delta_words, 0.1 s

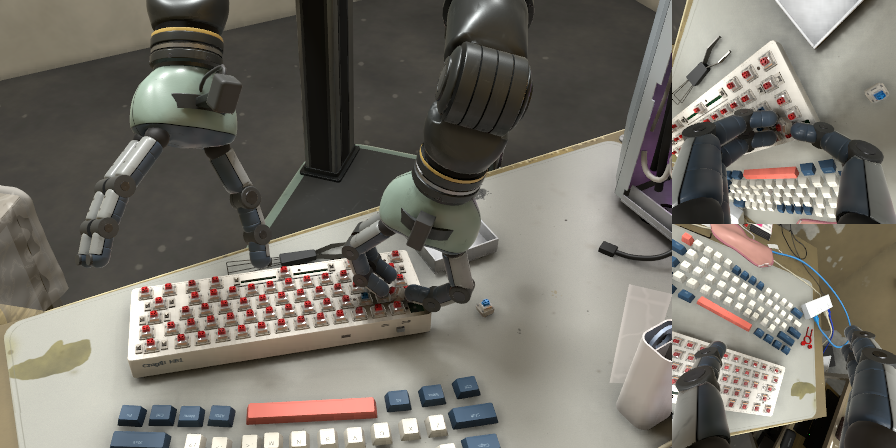R -135 417 441, -3 71 -71, -78 -46 -43, 126, tips 0 -75 145, 12 74 147, -12 74 147. L 47 543 506, -24 97 3, 89 24 -39, 13, tips 0 15 128, 12 -15 130, -12 -15 130. Camera 576, -2 66 75, 100 2 0

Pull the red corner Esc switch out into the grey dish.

R right 0t500499500i500500500m500500500 L down 3 open 1t500501501i500500500m500500500
